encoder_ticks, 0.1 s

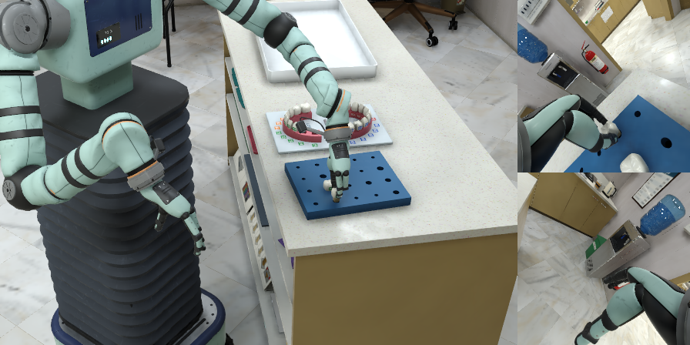R joints 20 23 1 116 57 -116 52, 476 -278 206, -1 0 -100, 100 0 -1, 81, tips 13 -10 103, 18 89 104, 3 90 105. L joints 39 42 -48 77 75 -49 3, 532 194 55, 0 0 -100, -75 66 0, 7, tips 13 -26 105, 13 -55 106, 5 -36 59. Torso joints 319. Base. Camera 1155 -958 999, -49 66 -57, 81 59 0
2275,2308,2061,3368,2700,733,2642,81,13,-10,103,18,89,104,3,90,105,2491,2524,1501,2928,2900,1488,2077,7,13,-26,105,13,-55,106,5,-36,59,319,0,0,2048

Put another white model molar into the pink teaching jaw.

2275,2308,2061,3368,2700,733,2641,81,13,-10,103,18,89,104,3,90,105,2502,2550,1507,2972,2911,1454,2116,0,14,-33,103,14,-48,103,5,-36,57,319,0,0,2048
